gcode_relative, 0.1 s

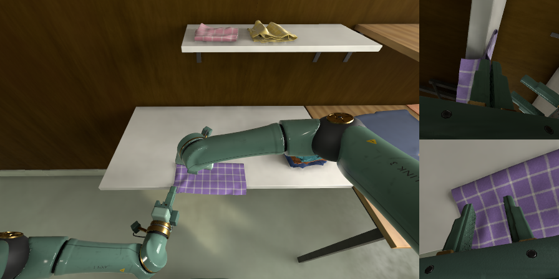R 494 55 844, 45 11 -89, -10 -98 -17, 36. L 421 133 773, 98 -14 -14, 14 -1 99, 2. Base. Head 0 48. Camera 155 0 1347, 67 0 -74, 0 -100 0

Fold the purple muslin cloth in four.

T1 G91 G1 X4.8 Y9.4 Z-5.9 A-1.4 B1.0 C0.9 S36.1
T2 G91 G1 X0.0 Y0.0 Z0.0 A0.0 B0.0 C0.0 S4.4
